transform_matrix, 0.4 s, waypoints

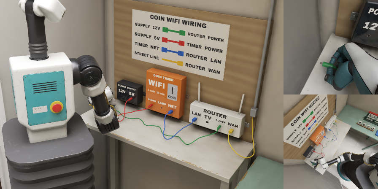R 563 -403 6, 45 29 -85, 55 -84 0, 1, tips 18 34 106, 19 56 108, 6 44 71, -10 40 64, -21 39 57. Base. Camera -1303 147 969, 84 -36 -41, -39 -92 2
matrix: 0.706 0.549 0.447 0.563 0.466 -0.836 0.290 -0.403 0.533 0.003 -0.846 0.006; gripper: 0.001; thumb: 0.018 0.034 0.106; index: 0.019 0.056 0.108; middle: 0.006 0.044 0.071; ring: -0.010 0.040 0.064; little: -0.021 0.039 0.057
base: 0.000 0.000 0.000

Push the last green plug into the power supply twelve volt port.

matrix: 0.706 0.549 0.447 0.563 0.466 -0.836 0.290 -0.403 0.533 0.004 -0.846 0.027; gripper: 0.000; thumb: 0.018 0.034 0.105; index: 0.019 0.054 0.106; middle: 0.006 0.044 0.067; ring: -0.010 0.040 0.059; little: -0.021 0.039 0.054
